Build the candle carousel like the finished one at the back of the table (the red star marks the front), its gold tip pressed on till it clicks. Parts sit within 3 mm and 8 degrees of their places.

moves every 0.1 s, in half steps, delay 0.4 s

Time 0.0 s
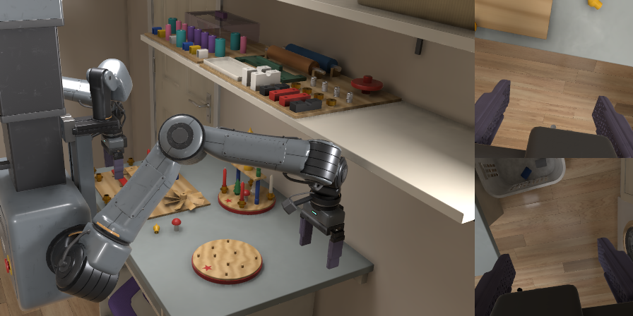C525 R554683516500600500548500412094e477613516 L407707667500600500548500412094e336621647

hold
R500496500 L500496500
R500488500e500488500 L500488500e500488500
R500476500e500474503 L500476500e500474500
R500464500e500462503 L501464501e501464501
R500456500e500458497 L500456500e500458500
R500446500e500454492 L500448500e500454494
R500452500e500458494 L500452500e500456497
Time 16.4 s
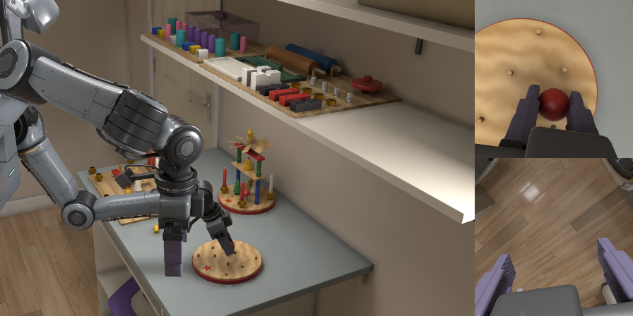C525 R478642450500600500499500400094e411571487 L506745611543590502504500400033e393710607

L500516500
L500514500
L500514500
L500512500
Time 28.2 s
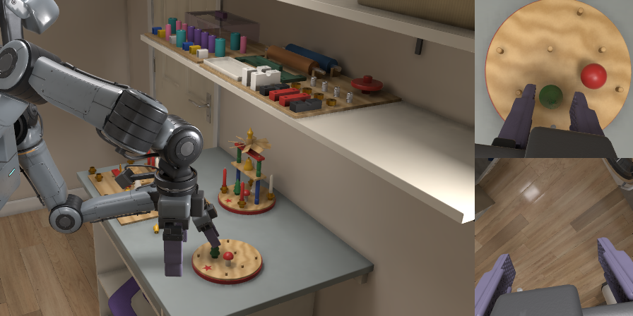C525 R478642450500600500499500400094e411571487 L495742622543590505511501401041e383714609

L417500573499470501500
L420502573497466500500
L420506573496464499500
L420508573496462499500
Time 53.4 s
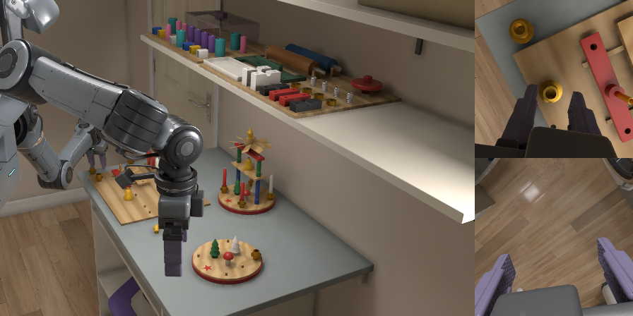C525 R478642450500600500499500400094e410571487 L372746760504596529599499488037e362704654

L500530503
L501536501
L500532500
L500528500
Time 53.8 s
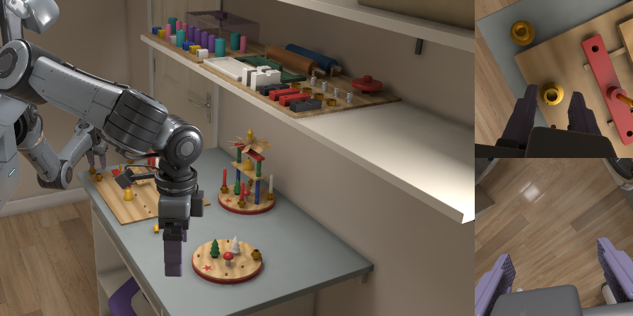C525 R478642450500600500499500400094e411571487 L372747760504595530599500489037e362704654

L500522500
hold
L500502500
L500500500500500500480
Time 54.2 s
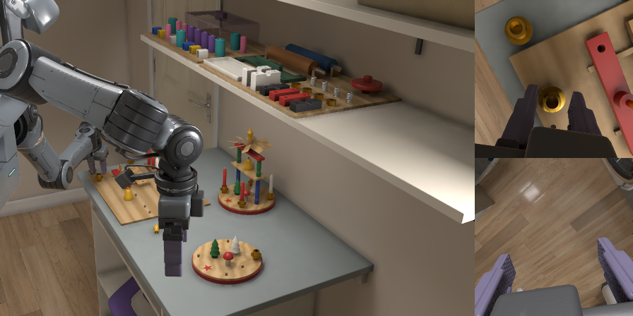C525 R478642450500600500499500400094e411571487 L372754760504596529599500488037e362704654

hold
hold
hold
hold
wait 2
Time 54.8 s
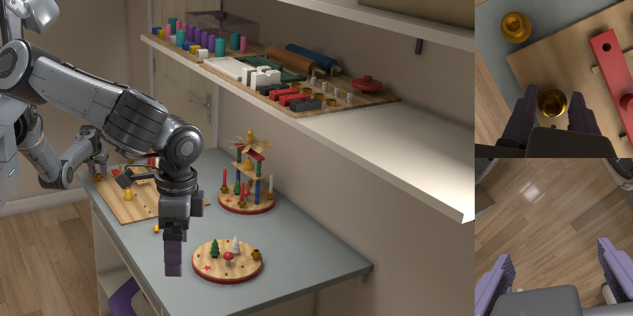C525 R478642450500600500499500400094e411571487 L372756760504596529599500488037e362704654

hold
L500500500500500500496
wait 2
L500482500
L501462499
L505450494
L514444483
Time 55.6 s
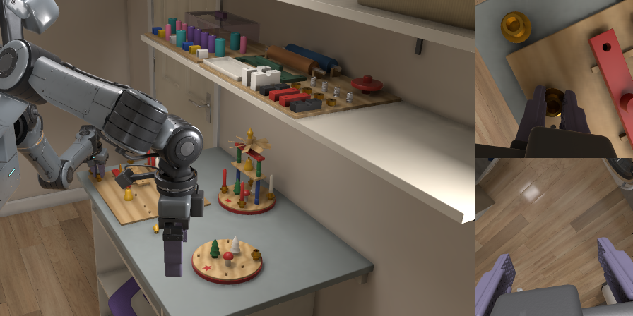C525 R478642450500600500499500400094e411571487 L372756760504596529599500488020e362704654

L530448462499504499500
L548456444499508499500
L559468429500510500500
L566478422501512499500
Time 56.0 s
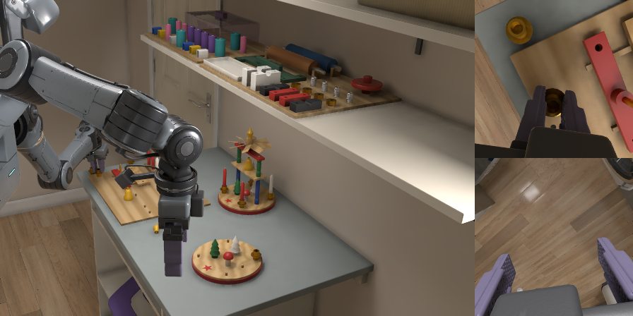C525 R478642450500600500499500400094e411571487 L372749760504595530599500489020e362704654

L570486417501516499500
L571490416504520498500
L570494417507524498500
L570498417508526497500
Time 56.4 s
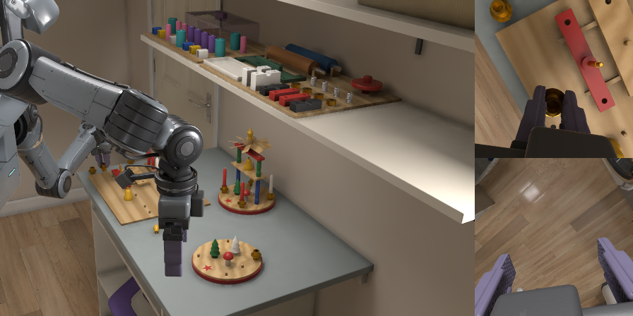C525 R478642450500600500499500400094e411571487 L382739748505595530599500484020e362709646

L571496419511526497500
L573494420511526497500
L571494419511528494500
L571494419511528494500
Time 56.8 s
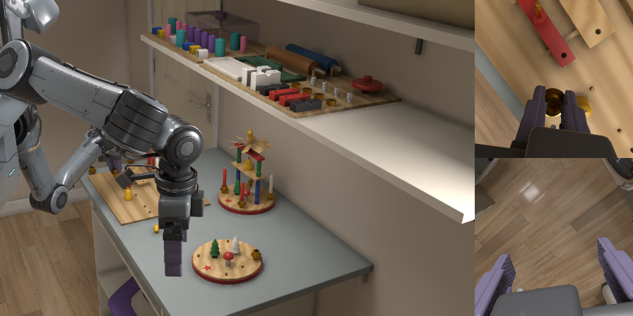C525 R478642450500600500499500400094e411571487 L397736730511594532595499469020e362715632

L573496417511526494500
L571496419510526493500
L573494417507528493500
L573494415505528494500
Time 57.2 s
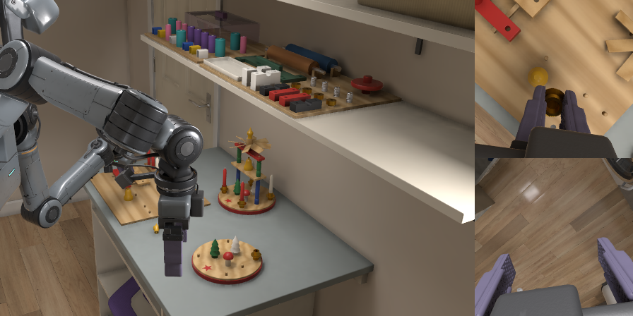C525 R478642450500600500499500400094e411571487 L413735712521591537587500451020e360718619

L571494416501526496500
L568496416500526497500
L573494415499528499500
L571496413497528503500
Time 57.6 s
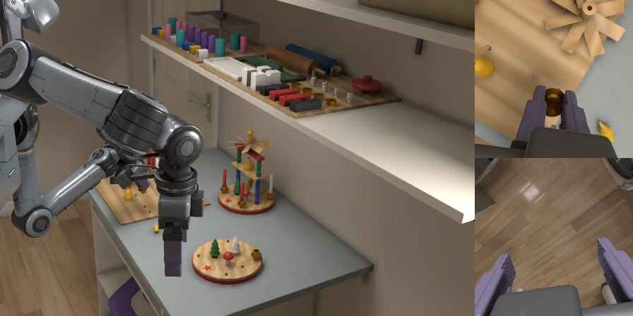C525 R478642450500600500499500400094e411571487 L429734693533587538575501434020e356719609

L570496415495526506500
L567496415493526507500
L567498412495526509500
L567498412496526510500
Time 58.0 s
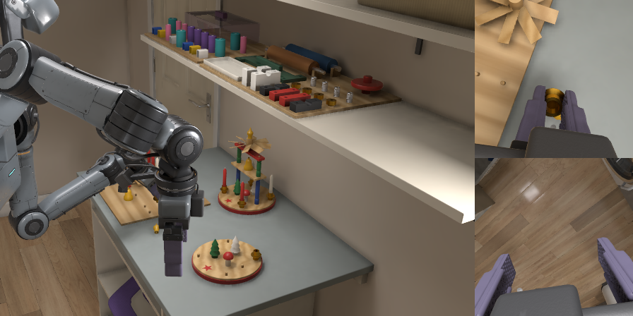C525 R478642450500600500499500400094e411571487 L445733674541585531560500420020e355719607

L567496415495528511500
L566496413493528513500
L567496412496526513500
L564496415499526513500
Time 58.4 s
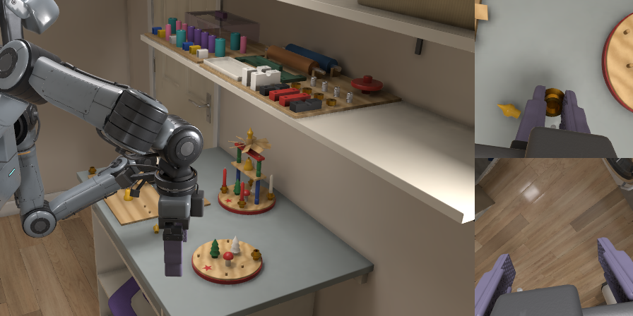C525 R478642450500600500499500400094e411571487 L461732654542589520542500409020e361719611

L566496416499526510500
L567498415499524507500
L566504413500522506500
L564508418499518504500
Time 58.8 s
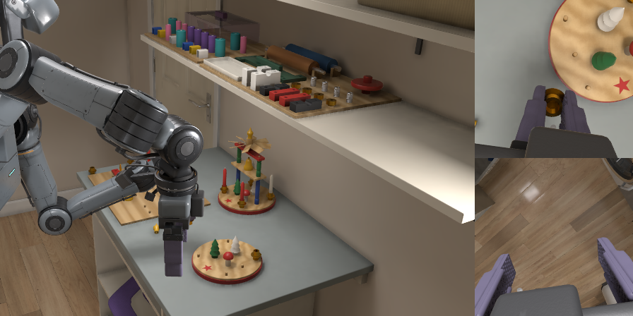C525 R478642450500600500499500400094e411571487 L475732635536593509523500403020e375717611

L560516422499514501500
L556526429499510499500
L545542444497506500500
L533550459497504500500
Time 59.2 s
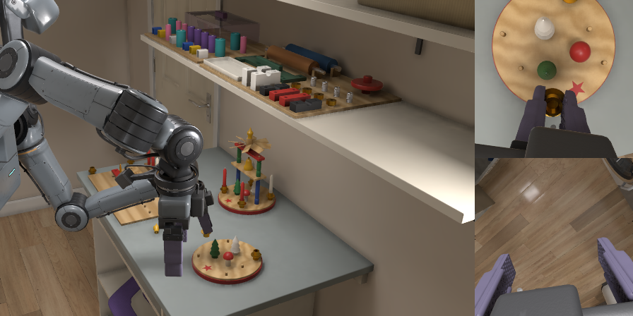C525 R478642450500600500499500400094e411571487 L488731619531595503506501400020e389712609

L519548477
L507538490
L501522499
hold
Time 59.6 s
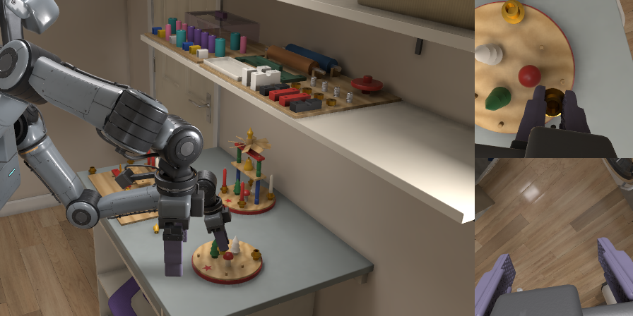C525 R478642450500600500499500400094e411571487 L501736602529596500496501400020e399707604

hold
L500498500500502500500
hold
hold
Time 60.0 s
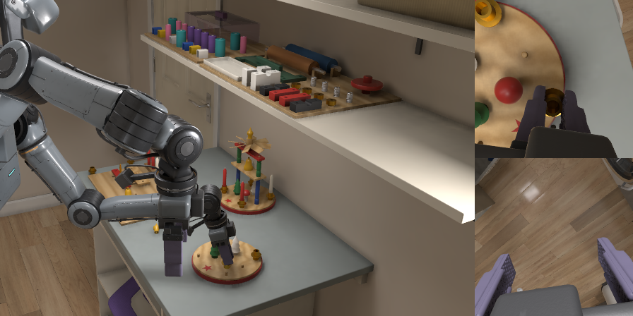C525 R478642450500600500499500400094e411571487 L505746597529596498495500400020e399706603

L500512500501500499500
L499524501
L497524500
L500516500
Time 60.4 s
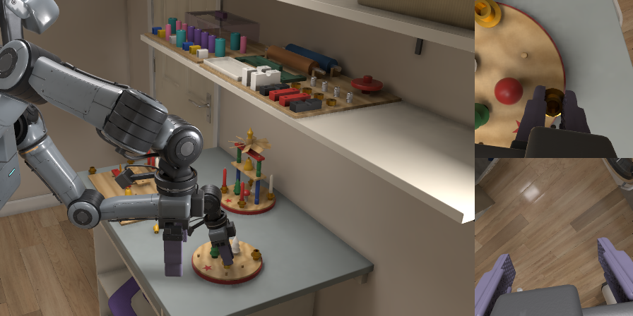C525 R478642450500600500499500400094e411571487 L505746597529596498494500400020e399706603

L500514500
L499512501
L500514500
L500512500
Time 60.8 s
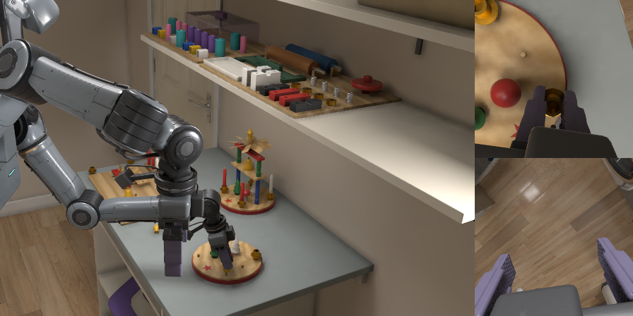C525 R478642450500600500499500400094e410571487 L505749597530595499494500400020e399707604

L500506500
hold
hold
L500502500500500500513
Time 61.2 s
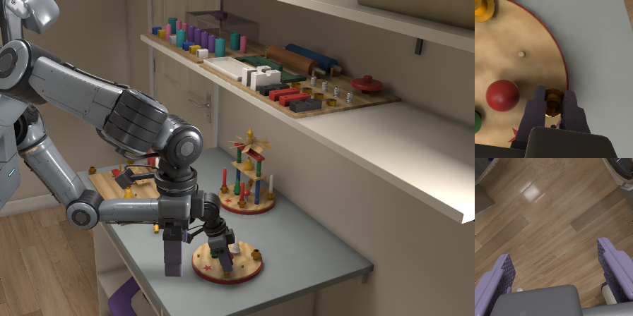C525 R478642450500600500499500400094e411571487 L505752597530595499494500400020e398707604

hold
hold
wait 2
L500498500
L500488500
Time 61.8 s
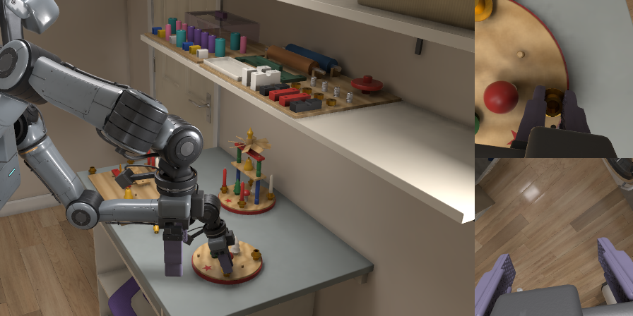C525 R478642450500600500499500400094e411571487 L505753597530595499494500400026e398707604

L500470500
L495454506501500501504
L485446516
L468448531501496499500
L449456548501492499500
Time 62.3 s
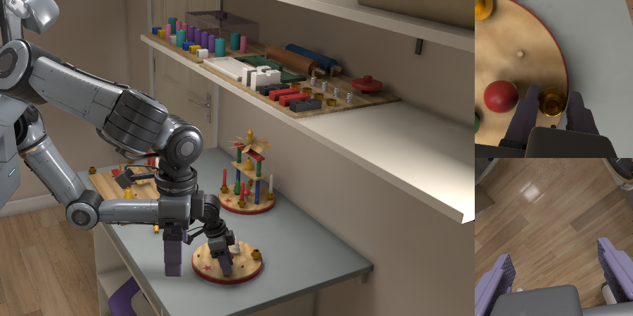C525 R478642450500600500499500400094e411571487 L505752597530595499494500400033e398707604

L435466563500490500500
L428476570500486500500
L426484573500482500500
L423490576499478499500
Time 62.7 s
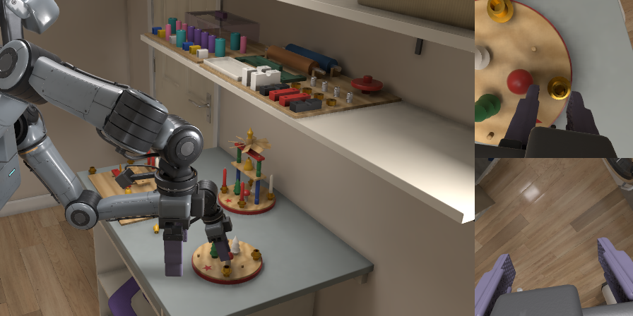C525 R478641450500600500499500400094e411571487 L501741601530595500496501400033e396708605

L423494576499474499500
L423496573497472500500
L424496574497470500500
L423496576499470499500
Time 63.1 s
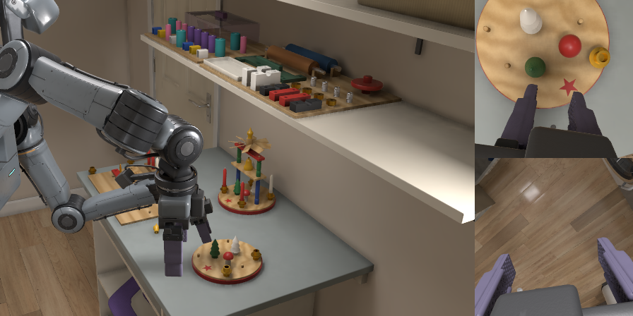C525 R478642450500600500499500400094e411571487 L486735616531595503506501400037e384714609

L423496576499470499500
L421496574499468499500
L421496574500470497500
L421496574501470499500
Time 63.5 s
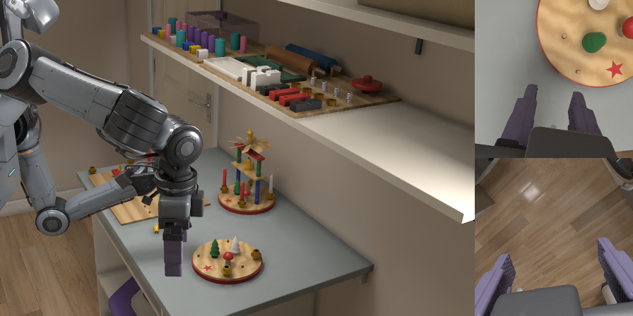C525 R478642450500600500499500400094e410571487 L468734633531595507527499404037e370718611

L423496573500470500500
L421494574501470499500
L418496572501468499500
L417496570503468500500
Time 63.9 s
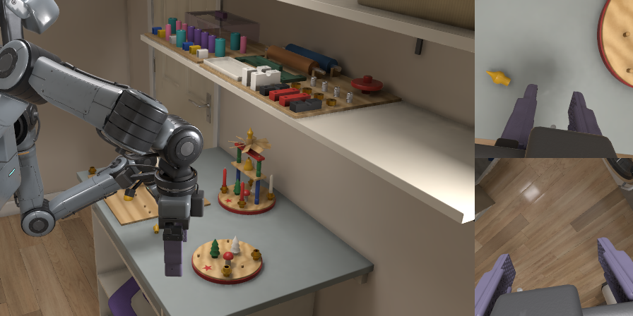C525 R478642450500600500499500400094e411571487 L451733649530594514548497413037e358719611

L417494570503470500500
L414494570503470500500
L414496567500468500500
L414496565501470501500
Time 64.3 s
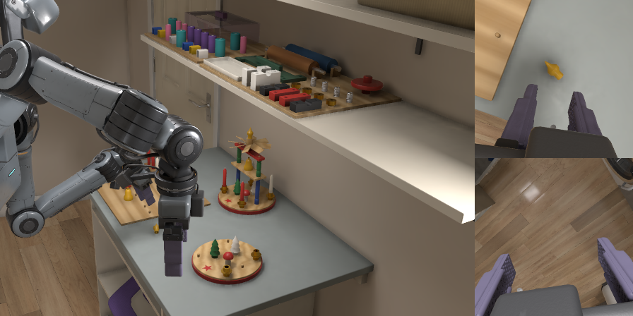C525 R478642450500600500499500400094e411571487 L433732666527594521568496427037e350719610

L413494566503470500500
L411496565503468500500
L413496563503468500500
L411494565503470500500
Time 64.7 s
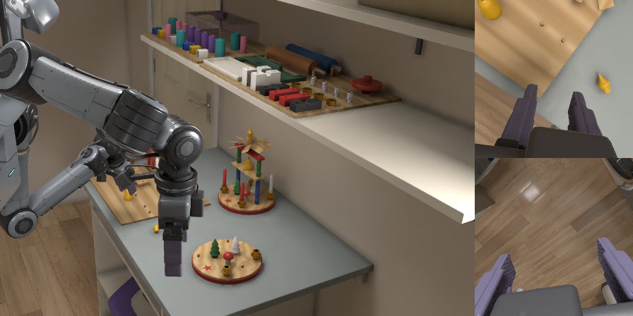C525 R478642450500600500499500400094e410571487 L414731681522594527583497445037e345719608

L410494563501470501500
L411494562501470501500
L410496563503470500500
L411496565501470499500
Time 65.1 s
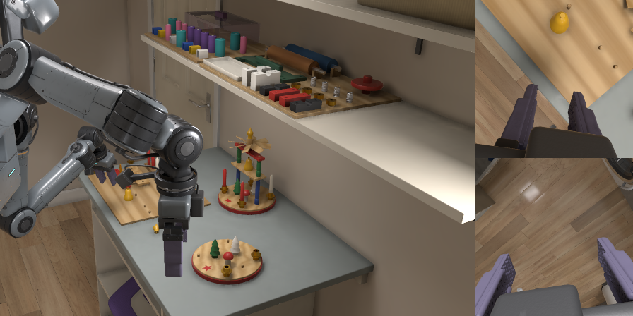C525 R478642450500600500499500400094e411571487 L394730695515593533594497466037e344719609

L411496562501472499500
L411496562503476500500
L411502562503480503500
L413506563502482504500
